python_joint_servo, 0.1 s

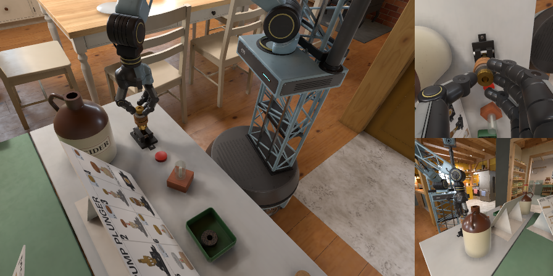R joints 36 51 63 113 -58 55 -132, 652 101 163, 0 -1 -100, -99 -15 0, 26, tips 0 -23 175, 30 13 174, 0 26 179, -30 13 174. Torso joints 486. Camera 710 849 767, -29 -63 -72, -94 34 7
arm.servo_j([0.629, 0.892, 1.098, 1.971, -1.008, 0.968, -2.296])
arm.gripper.move(0.026)
arm.move_thumb(0.000, -0.023, 0.175)
arm.move_index(0.030, 0.013, 0.174)
arm.move_middle(0.000, 0.026, 0.179)
arm.move_ring(-0.030, 0.013, 0.174)
torso.move(0.486)

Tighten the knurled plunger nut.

arm.servo_j([0.596, 0.839, 1.034, 1.974, -0.942, 0.917, -1.932])
arm.gripper.move(0.011)
arm.move_thumb(0.000, -0.004, 0.168)
arm.move_index(0.030, 0.013, 0.175)
arm.move_middle(0.000, 0.008, 0.173)
arm.move_ring(-0.030, 0.013, 0.175)
